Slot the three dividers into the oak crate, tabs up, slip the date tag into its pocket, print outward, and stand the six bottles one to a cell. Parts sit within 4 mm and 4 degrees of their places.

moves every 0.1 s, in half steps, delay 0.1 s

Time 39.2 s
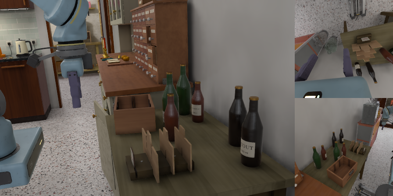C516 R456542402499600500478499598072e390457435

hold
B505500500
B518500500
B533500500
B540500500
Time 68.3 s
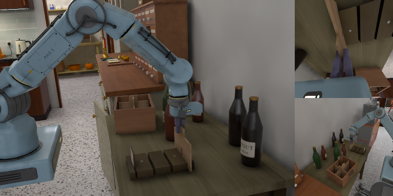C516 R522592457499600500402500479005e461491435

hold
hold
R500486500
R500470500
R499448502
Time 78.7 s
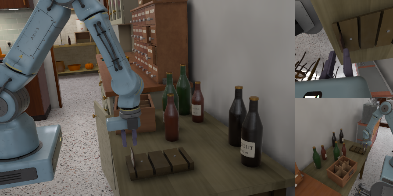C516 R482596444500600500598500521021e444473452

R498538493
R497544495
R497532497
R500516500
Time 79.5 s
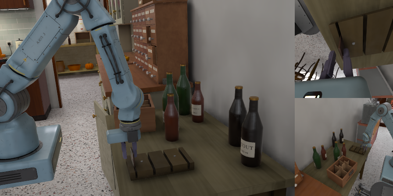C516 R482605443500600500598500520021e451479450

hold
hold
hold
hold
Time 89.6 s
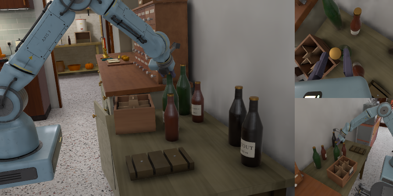C516 R524559529533572560587501451041e446477470

R499504504
R499502502
R500502503500500500460
hold
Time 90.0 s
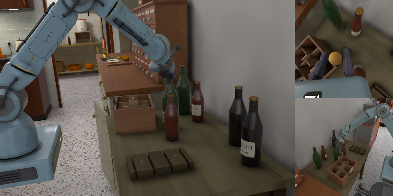C516 R524560530533572560587501451041e446477470

R500500500
hold
hold
hold
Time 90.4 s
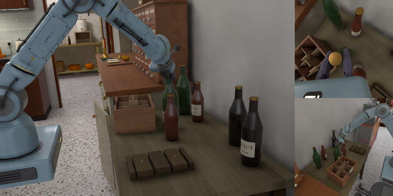C516 R524560530533572560587501451028e446477470

hold
hold
R500490500
R500476500
R499452502501500498500
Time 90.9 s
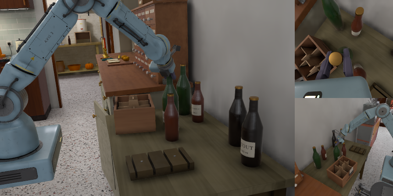C516 R525559530533573560587501451028e445476471

R497430503
R495406512
R490398526501498498500
R486400543501488498500
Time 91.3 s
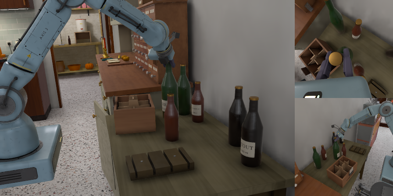C516 R523541534533572561587501451028e437471474

R480412554500478500500
R463426561500474500500
R441438565501472498500
R422452565501468498500
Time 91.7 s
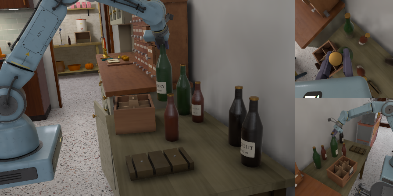C516 R515525547521573565595501469028e433470477

R413466560500468500500
R409480553502474501500
R404486549502480501500
R402490545500488500500
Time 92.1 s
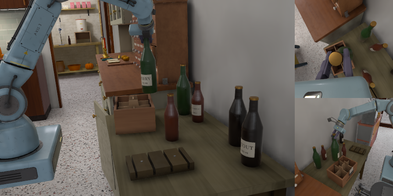C516 R495521559508572569599501488028e426466478

R405492542
R411496541
R417500537
R437506527
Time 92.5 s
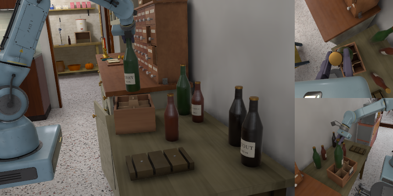C516 R475521568507573569599500490028e415462479

R456508517
R476508509
R490504502
R497502500
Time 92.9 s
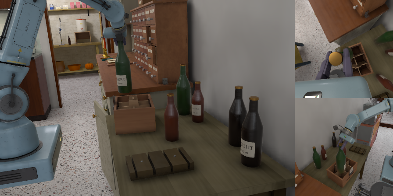C516 R469523571507573568599500490028e413461479

R498498499
R500494497502500501500
hold
hold
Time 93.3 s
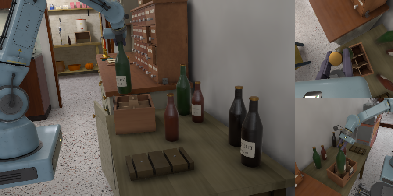C516 R469524571506572569599501490028e413461479

hold
hold
R498504499500500503500
R497512500
R497516500
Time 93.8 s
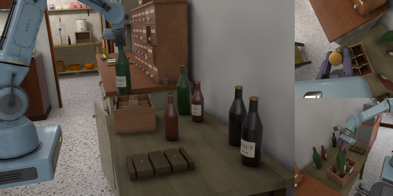C516 R469525571506572569599502490028e414461480

R498518499
R500520497
R500522497
R498522496e514504499
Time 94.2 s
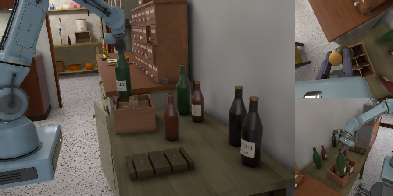C516 R469531572506572569599501490028e415462480

R498526496e517506499
R500532497
R498540499
R498552499
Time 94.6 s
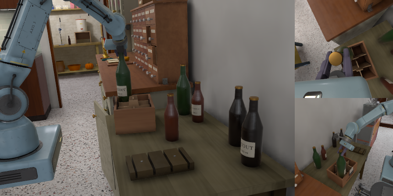C516 R469539572506572569599501490028e419464481

R500558497
R500552497
R498542496
R497534497
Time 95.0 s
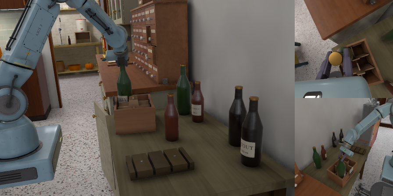C516 R469551572506572569599501490028e426467482

R497534497
R498524499
R500514497
R498506496
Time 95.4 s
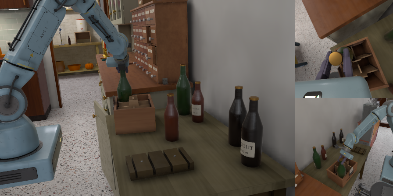C516 R469557572506572569599501490028e430470483

R497502497
hold
R498502499
hold
R498502499499500502500
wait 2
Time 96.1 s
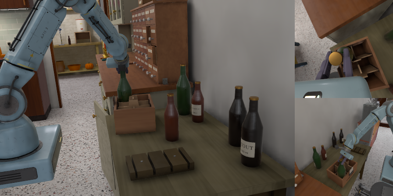C516 R469557571506572569599501490028e430470483

R500506500500500500517
hold
hold
hold
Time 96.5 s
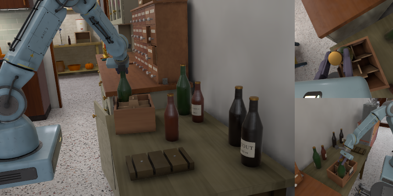C516 R469558571506572569599501490041e431470483

R500500500
hold
hold
R502490494
R506478487
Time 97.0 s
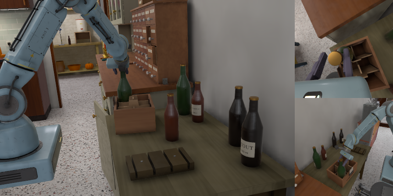C516 R469557571506572569599501490045e431470482

R506460481
R513450479500500500505
R536456483503504500500
R565472490506508500500
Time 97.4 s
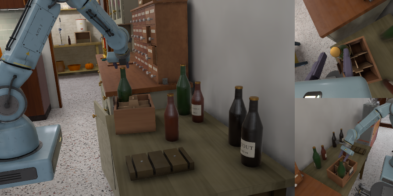C516 R473548567507572570599501489050e426466480

R589490498508514499500
R605502504513520498500
R607508508514522496500
R607510508515522495500
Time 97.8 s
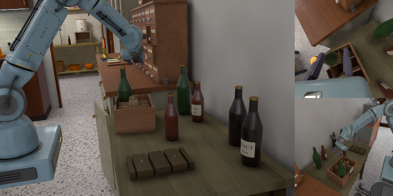C516 R495548567517566573597502476050e436472481

R607510508515522495500
R608510507514522493500e562548499
R608508510514524493500
R608506507514522493500
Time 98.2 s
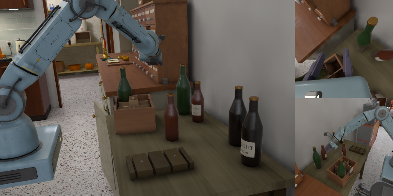C516 R519550570533557576592501460050e449483482

R601506509511518494500
R597506508510514495500
R577508509505508497500
R554508505
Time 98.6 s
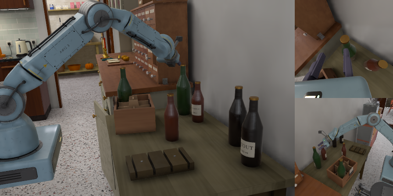C516 R539551571542551575587501451050e457495487

R530508505
R514508502
hold
hold
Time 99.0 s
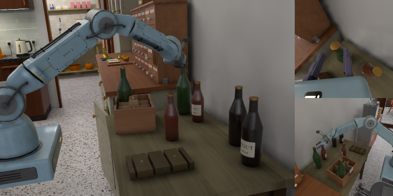C516 R543553572542551575587501451050e459498489

hold
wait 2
R504508511
R509514524500500500491
R511522536
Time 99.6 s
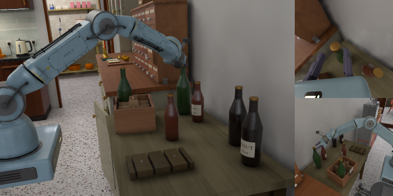C516 R544554574542551575587501451050e460501491

R511522539
R508516531
R504508517501500498500
hold
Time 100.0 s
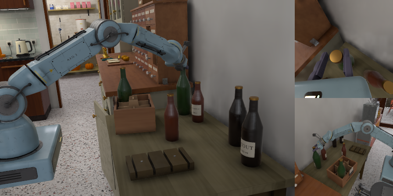C516 R546558581542550575587501451041e461507497

R500502500
hold
R499500502500500500460
hold
